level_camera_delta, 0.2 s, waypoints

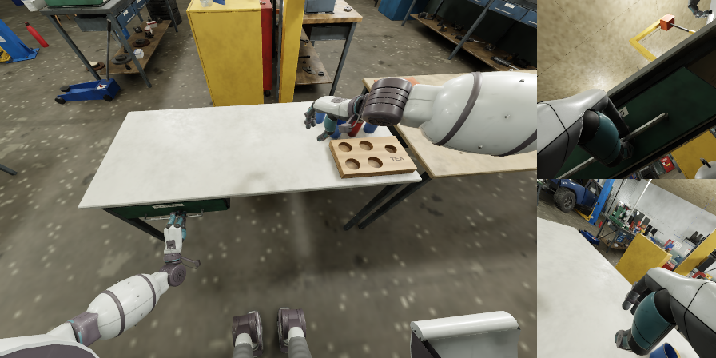R 168 438 496, -10 98 19, -49 -21 84, 41, tips 21 27 153, 30 88 154, 6 89 154. L -400 785 321, -9 27 96, 2 96 -27, 0, tips 19 -43 153, 29 -57 153, 7 -58 151. Base. Camera 1444, 0 84 55, 100 0 0

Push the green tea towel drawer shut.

R500500500500500500499t500499500i500500500m500500500 L500501497500499500500t500498499i500497500m500499500
